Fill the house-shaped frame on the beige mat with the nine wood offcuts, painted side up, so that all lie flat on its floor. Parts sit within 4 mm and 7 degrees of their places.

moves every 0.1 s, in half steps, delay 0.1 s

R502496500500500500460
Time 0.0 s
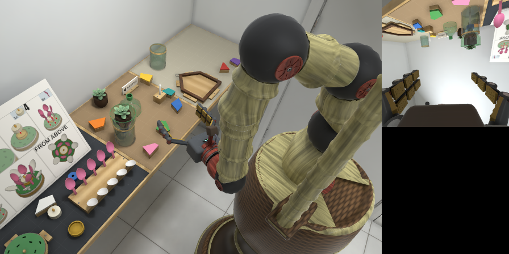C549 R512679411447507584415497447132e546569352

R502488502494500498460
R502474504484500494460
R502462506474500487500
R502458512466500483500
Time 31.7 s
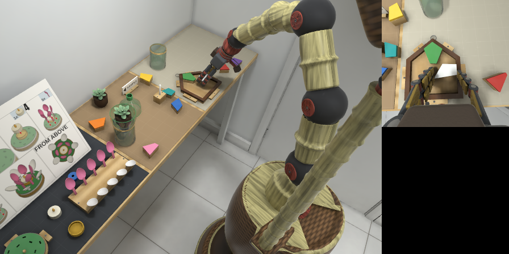C549 R545728519469593519555501584063e595596429

hold
hold
hold
hold
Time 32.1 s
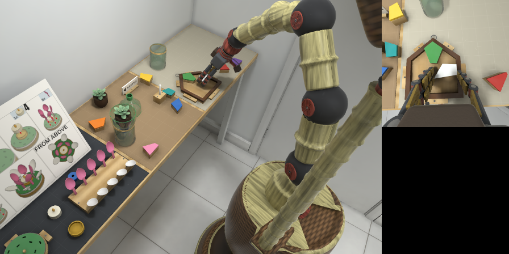C549 R545728519468593519555501584063e595596429

R500500498500500500510
R500500498500500500508
hold
hold
hold
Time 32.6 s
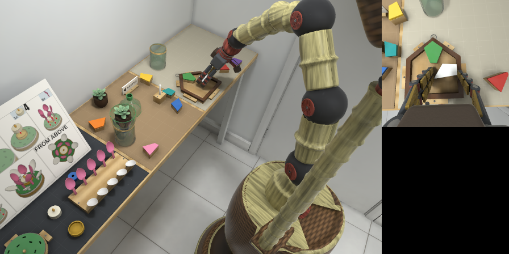C549 R545729519468593519555501584071e595596429

hold
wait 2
R500470496500502500500
R494446488498504500500
R477438453492518502500
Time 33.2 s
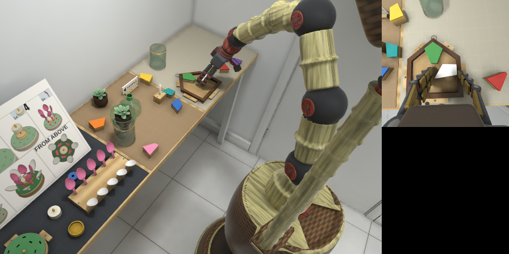C549 R544722518469593519557502582071e596594426

R458454415486532504500
R447466397486544502500
R445474395486548502500
R447484399488552502500
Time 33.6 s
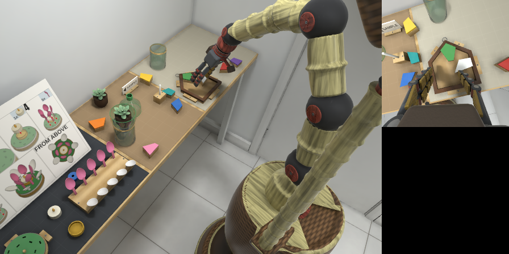C549 R535716500473594520576509564071e594587412

R451488403488556504500
R452490407490558506500
R454490407488560510500
R452492407486560514500
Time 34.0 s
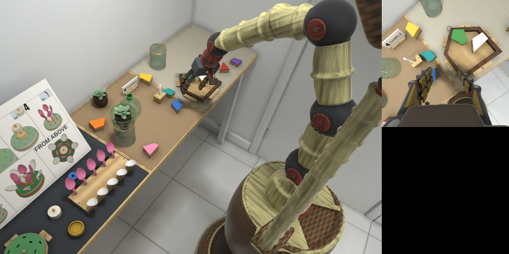C549 R524714479479595524596516523071e593584401

R452492407482562518500
R452492407479562519500
R454494407477560519500
R454494411473558519500
